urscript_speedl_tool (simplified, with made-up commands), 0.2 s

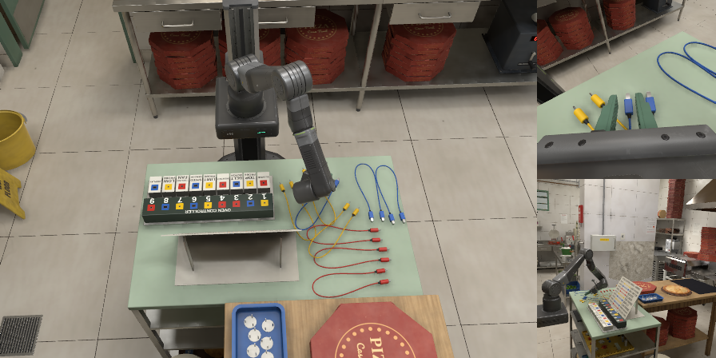R 197 1475 1073, 39 57 72, 88 0 -48, 25. Base. Camera 1536, -1 81 58, 100 1 0

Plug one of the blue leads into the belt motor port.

speedl(in_tool([-0.026, 0.000, 0.043, 0.00, 0.00, 0.00]), a=5)
rq_move(197)
set_base([0.000, 0.000, 0.00])
